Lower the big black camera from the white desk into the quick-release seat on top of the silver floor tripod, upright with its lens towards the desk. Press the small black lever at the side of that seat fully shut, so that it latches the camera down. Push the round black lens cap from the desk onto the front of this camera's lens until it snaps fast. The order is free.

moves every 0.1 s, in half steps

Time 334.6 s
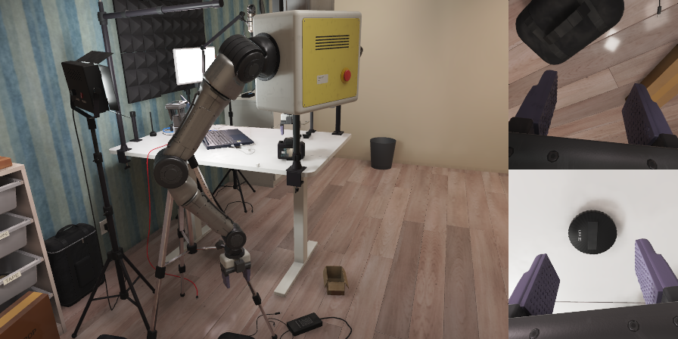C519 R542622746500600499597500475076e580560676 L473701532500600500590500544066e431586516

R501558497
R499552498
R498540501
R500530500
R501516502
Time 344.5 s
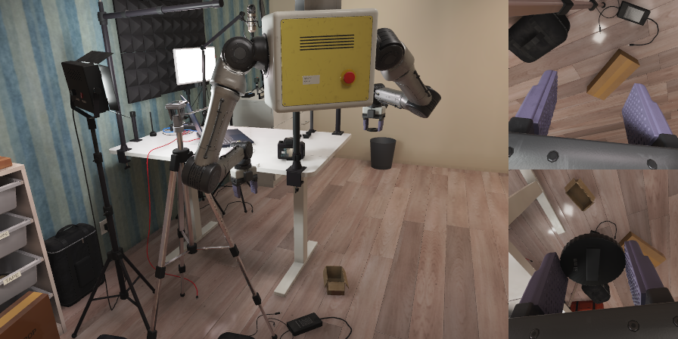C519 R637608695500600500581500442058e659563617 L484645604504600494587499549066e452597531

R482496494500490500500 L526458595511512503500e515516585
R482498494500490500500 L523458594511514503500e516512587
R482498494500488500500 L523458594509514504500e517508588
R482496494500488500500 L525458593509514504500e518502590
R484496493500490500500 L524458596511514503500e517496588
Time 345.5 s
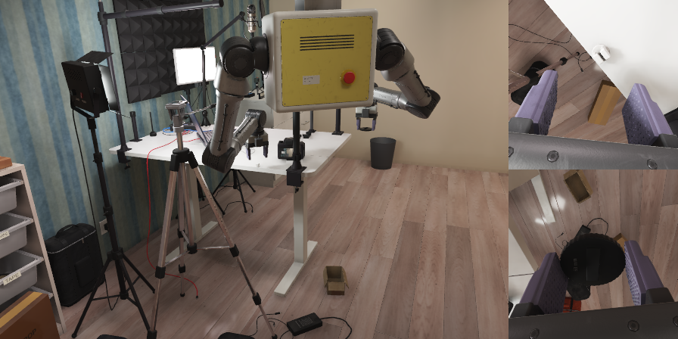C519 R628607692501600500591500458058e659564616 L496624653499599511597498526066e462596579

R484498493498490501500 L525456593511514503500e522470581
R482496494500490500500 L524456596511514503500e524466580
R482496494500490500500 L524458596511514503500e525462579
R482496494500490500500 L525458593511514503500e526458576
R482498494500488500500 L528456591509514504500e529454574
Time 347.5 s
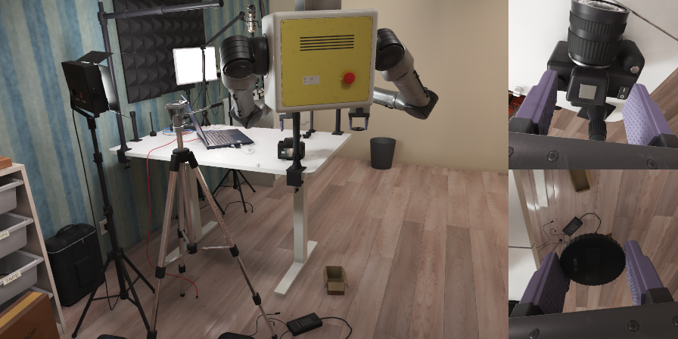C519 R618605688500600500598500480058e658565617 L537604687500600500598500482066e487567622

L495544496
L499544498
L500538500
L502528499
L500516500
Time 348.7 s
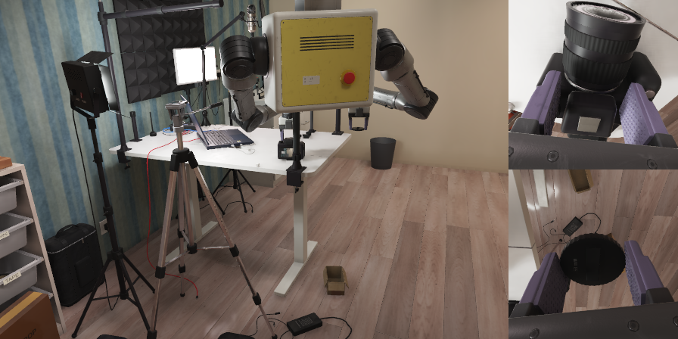C519 R617605688500600500598500480058e658565617 L536615686500600500598500482055e488570620

L500500500500500500460
L500500500500500500460
L500500500500500500490
L500500500500498500490
L500500500500498500490
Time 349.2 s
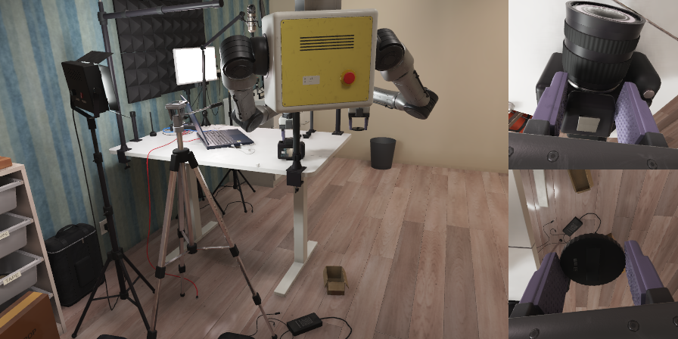C519 R617605688500600500598500480058e658565617 L536615686500600500598500482048e488570620

L500500500500500500500
hold
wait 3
L490488511500498500500
L477478524500494500500
L459478544500490500500
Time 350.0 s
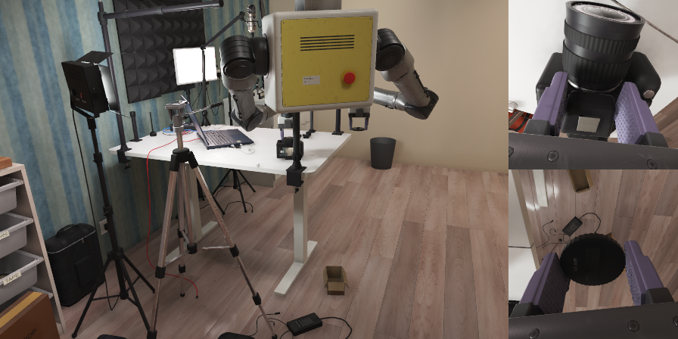C519 R618605688500600500598500480058e658565617 L534613688500600500599500485048e487569621

L447484559500488500500
L443490564500486500500
L444494561500486500500
L450496552500486500500
L463494542502490499500
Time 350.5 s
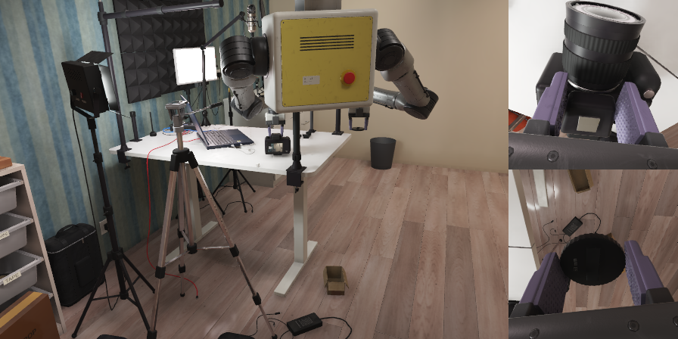C519 R617605688500600500598500480058e658565617 L520612702500600499600500496048e488558629

L480494524
L494494509500498500500
hold
hold
hold
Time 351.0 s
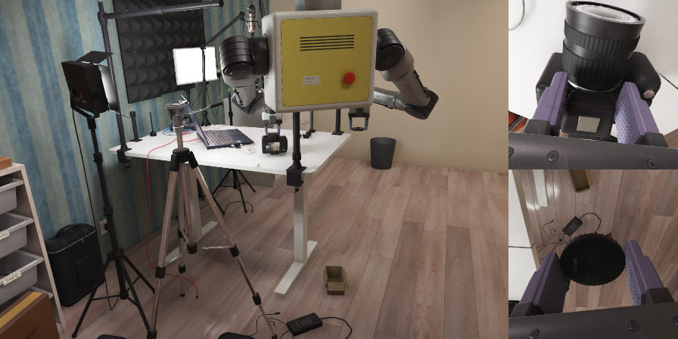C519 R618605688500600500598500480058e658565617 L516612706500600500600500500048e489555630

hold
L499496503499500498500
hold
L500494504
hold
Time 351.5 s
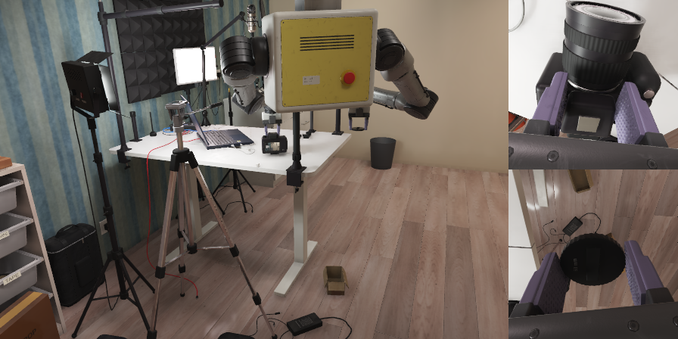C519 R617605688500600500598500480058e658565617 L516612707500600500600500500048e489554630

hold
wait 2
Le507506496
hold
Le511506495
hold
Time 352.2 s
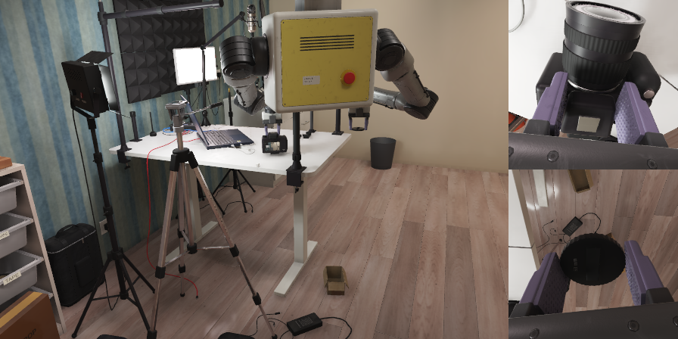C519 R618605688500600500598500480058e658565617 L516612707500600500600500500048e491555630

hold
hold
R477498505498494501500 L499504498507500500500
R453496508498488501500 L500510493514500500500
R433494509498484501500 L496506482522500501500
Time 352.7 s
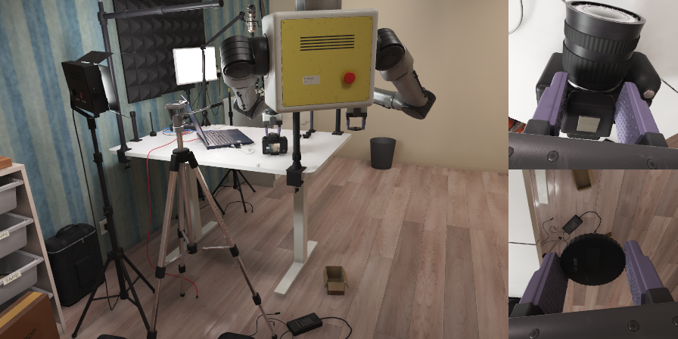C519 R613604689500600499599500484058e655565619 L517614706499600505600501500048e489561627

R423494508498480501500e452512532 L497492476529500498500
R416492510498478501500e446512534 L498490471534500498500
R415494511498478501500 L500490469535502499500
R418494511497480502500e453490541 L501492471535502499500
R416492510497480502500e455484542 L502494473535500499500
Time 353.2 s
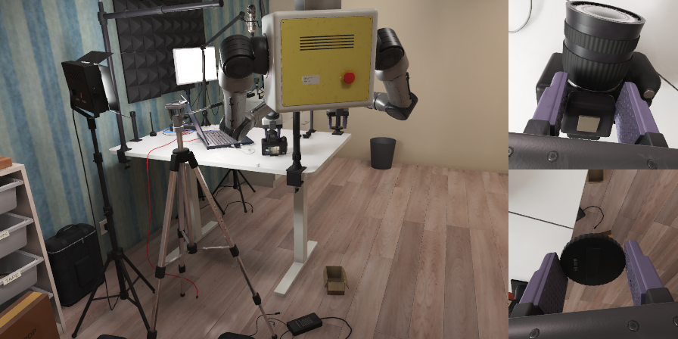C519 R591603691499600497600501504058e642566629 L516612698500593536600500500048e475578612

R418492511498478501500e449490539 L502496473534500498500
R416492510498478501500e446488538 L501500471534500498500
R416492505498480501500e449480539 L500502469535500499500
R417490502498480501500 L500504469535500499500
R417490495497482502500 L501506471532500499500
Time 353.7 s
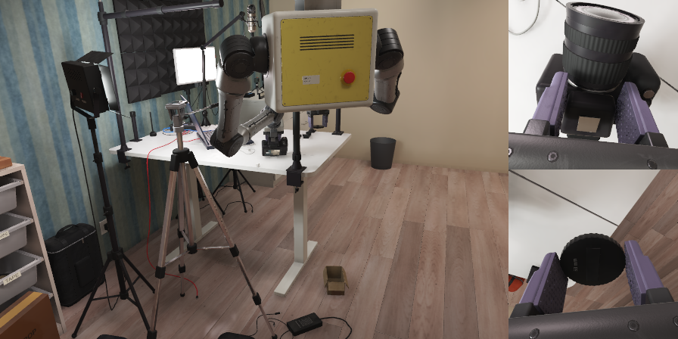C519 R570601693499600495598502521058e628562639 L516612691500579562600501500048e467589596

R416488491497482502500e445488525 L499508472532500499500
R418488490498482501500e449480527 L500510474532500499500
R419488491498482501500 L500514474532500499500
R416488491498482501500 L500516474532500499500
R416488491498482501500 L500516474532502499500
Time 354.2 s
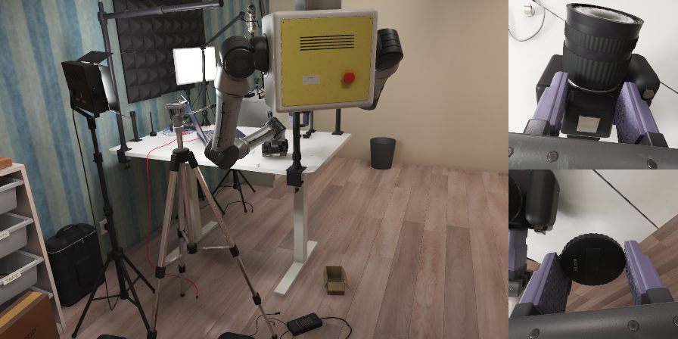C519 R546598690499600492592504539058e612558646 L516615683499551586600501500048e464596581

R418488490498482501500 L500518477532502499500
R418488490498484501500 L498520478532500499500
R418488490498484501500e433474513 L499520479532500499500
R422488492499482503500e435472512 L500522481531500497500
R433490495499484503500e442478505 L500520486527500498500
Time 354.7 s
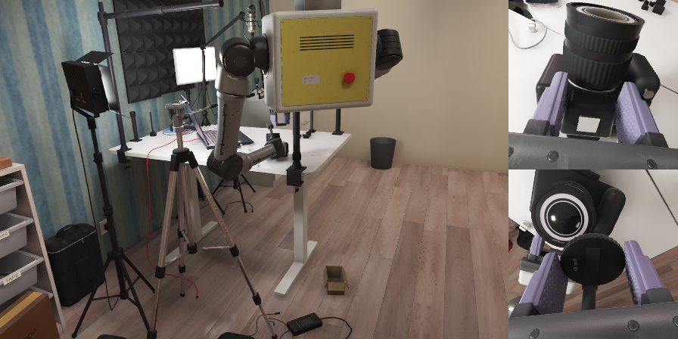C519 R523595687500600490584505554058e593553649 L516619677500520598600500500048e468602566

R449492494498490501500 L500516488521500499500
R472494496 L500508496512500500500
R490498499500498500500 L500502500
hold
hold
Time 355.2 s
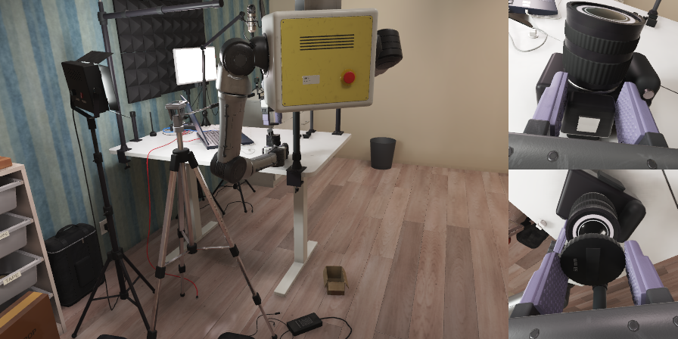C519 R516594686500599490581506558058e586550649 L516621675500510600600500500048e471602562

R501516497
R501534494
R501542494
R501538497501500502500
R499532498
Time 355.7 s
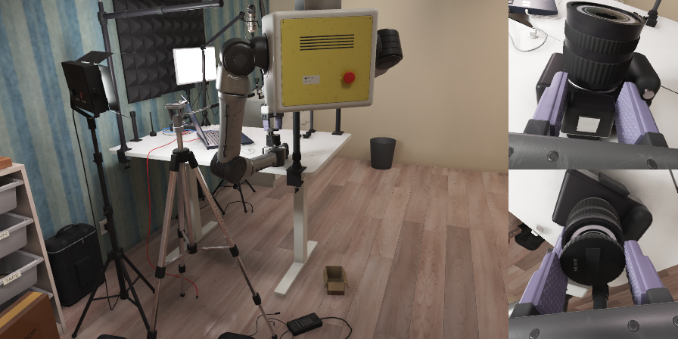C519 R516602685500599490581506558058e586554647 L516621675500510600600500500048e471602563

R501524497500500500510
hold
R500502500
hold
hold
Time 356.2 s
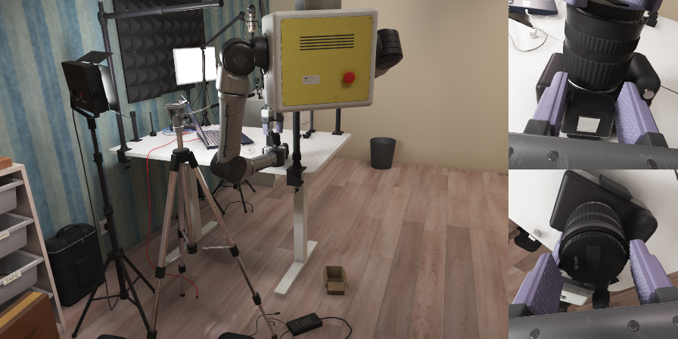C519 R516605684500599490581506558068e586555647 L516621675500510599600500500048e471602562

R501500502
hold
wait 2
R499488503
R499480503500500500460
R499484503500500500460
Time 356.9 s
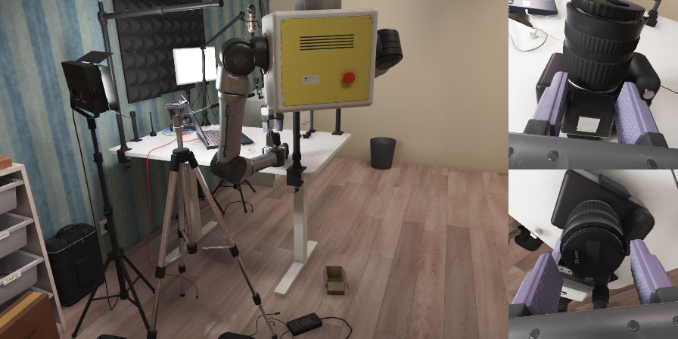C519 R516603685500599490581506558068e586554647 L516621675500510599600500500048e471602562

R500494500500500500460
hold
hold
R500500500500500500460
R500500500500500500460
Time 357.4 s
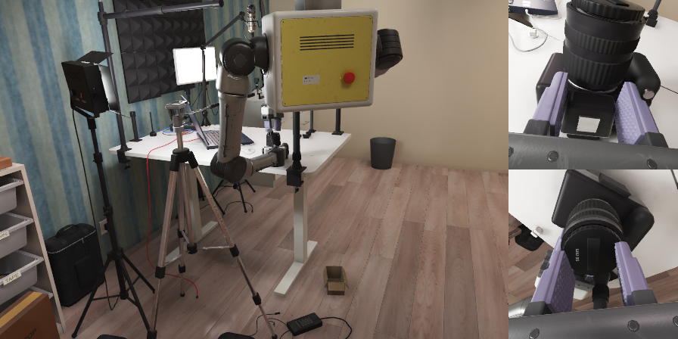C519 R516602685500599490581506558043e586554647 L516621675500510600600500500048e471602563

R501500502500500500460
R501500502500500500466
hold
hold
hold
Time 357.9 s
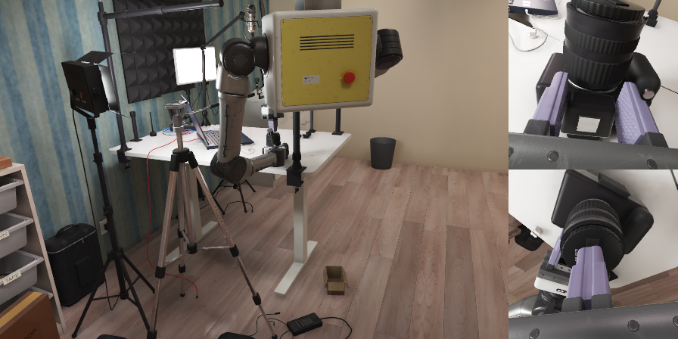C519 R516602685500599490581506558000e586554647 L516621675500510599600500500048e471602562

R500502500
R499508498
R499518498
R499522498
R500520500
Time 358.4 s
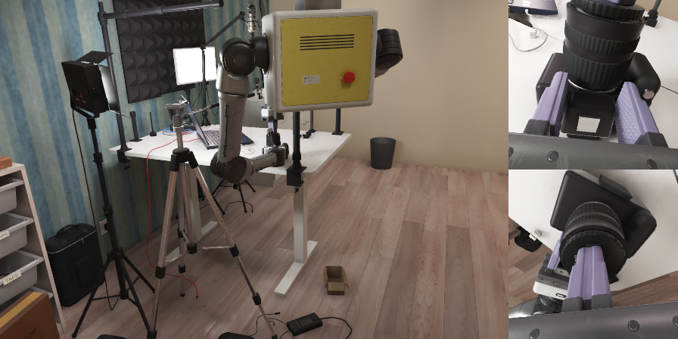C519 R516604685500599490581506558000e586554647 L516621675500510599600500500048e471602562

R501520497
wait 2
R503528493
R505536490
R507542489
R508546486
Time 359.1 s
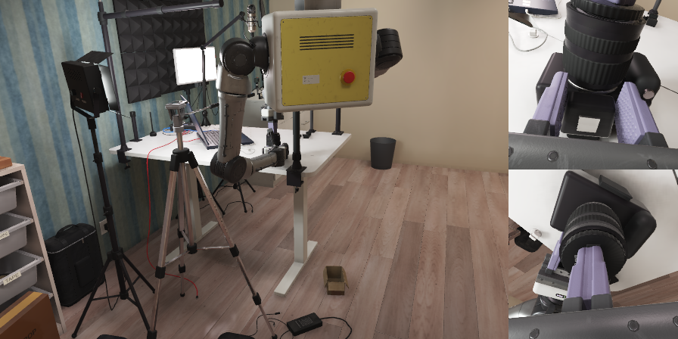C519 R516604685499599490581506558000e586555647 L516621675500510599600500500048e471602562

R508548486
hold
hold
R505534490e501520490
R503518493e499512494
R502496499
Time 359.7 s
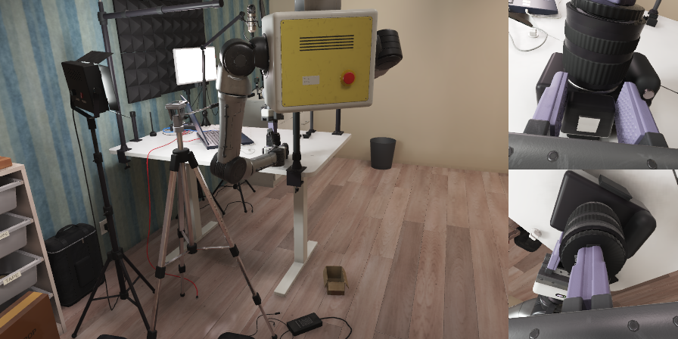C519 R516604685500599490581506558000e586555647 L516621675500510599600500500048e470603562

R501476502
R499460506
R500460507
R500478504
hold
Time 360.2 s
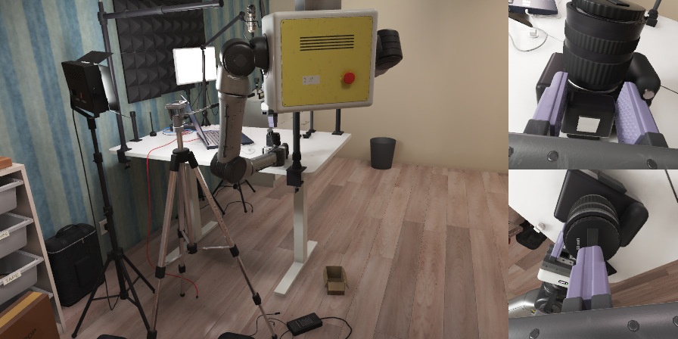C519 R516597686500599490581506558000e587552649 L516621675500510599600500500048e470603562

hold
hold
R522488512 L500494507488500500500
R546472525503500501500 L498486513478500499500
R568460540e552486512 L500480519469498500500
R574458543502500499500e555480513 L500478523467498499500
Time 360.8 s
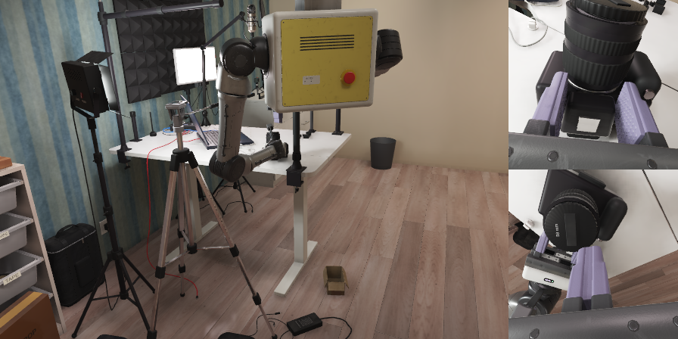C519 R523593689499600491581506558000e594550650 L516620676500522597600500500048e469602566

R579458540502500499500e567462517 L500478526467500499500
R585462530503500501500 L500480526467502499500
R586480498504500500500 L502482527467500499500
R582502461 L502482527465500501500
R578516440502500499500 L502484527464500499500
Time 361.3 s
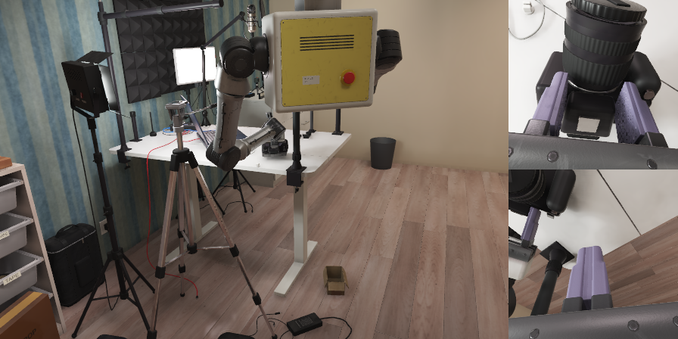C519 R547585693500600494581504558000e616545651 L516614684500557582600500500048e465596583

R577518434503500501500 L501486528464500499500
R574520433503500501500 L502488529467500499500
R574520433502500499500 L500490531467500499500e523472556
R574522433502500499500 L500492531465500501500
R574520433502500499500 L501494532465500501500
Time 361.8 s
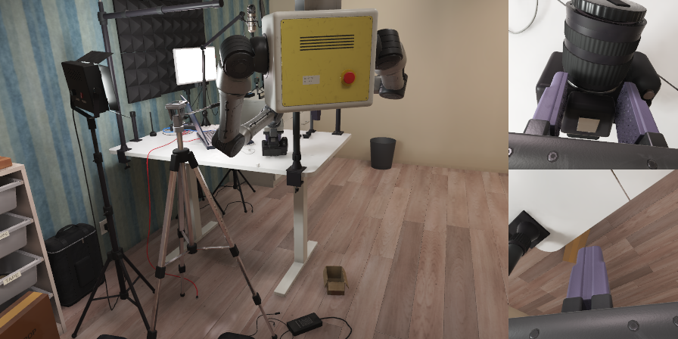C519 R567590675500600497581502559000e641549641 L516612692500582557600500499048e470587600

R572520434502500499500 L499496533465500501500
R570520435503500501500 L499498533465498501500
R562518445503500501500 L500502531465498501500
R550514455e550500455 L500504531467500499500
R527506476 L500506531467500499500
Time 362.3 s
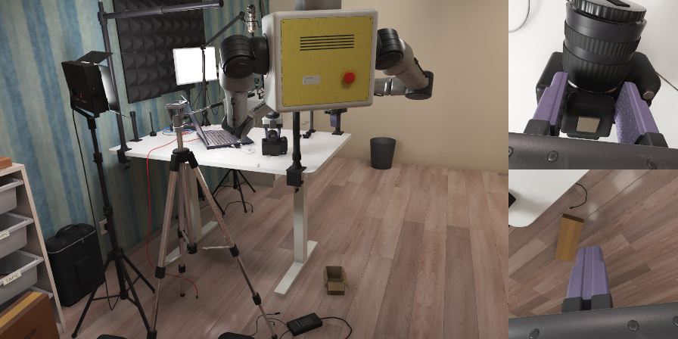C519 R584594660500600500581501559000e660549627 L516612700500596529600500500048e479574616

R508502490 L500506531465500501500
L501494528469500500500
L501478521477500500500
R500500500 L500456512486500500500
L499444506
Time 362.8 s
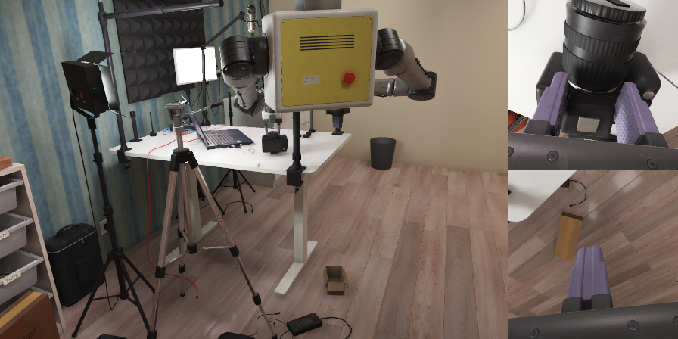C519 R586594658500600499581501559000e661549626 L517609706500600500600500499048e491556629

L498460504
L498484501
L500496500
hold
hold
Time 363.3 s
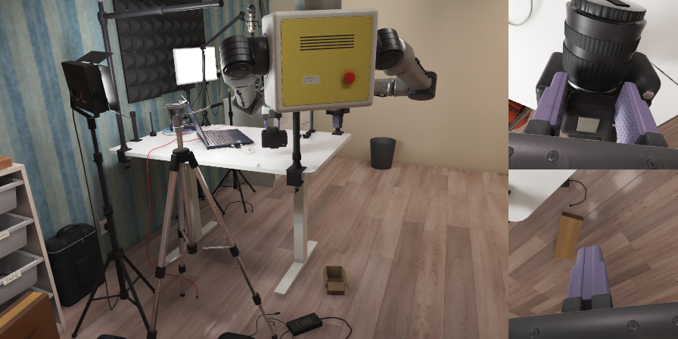C519 R586594658500600499581501559000e661549626 L516605707500600500600500499048e489556630

hold
hold
R499500503
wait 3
B498498504
B494491514
